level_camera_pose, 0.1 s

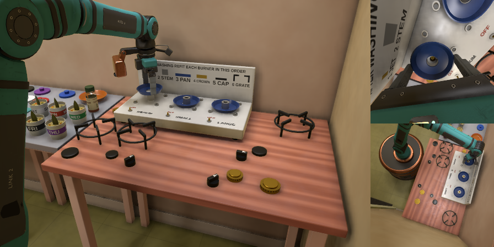R -150 417 1071, 0 100 0, 36 0 -93, 102. Camera 522, -1 48 88, 100 2 0
R463604518500600500536500407102

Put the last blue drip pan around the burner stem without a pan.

R463605518500600500536500407099
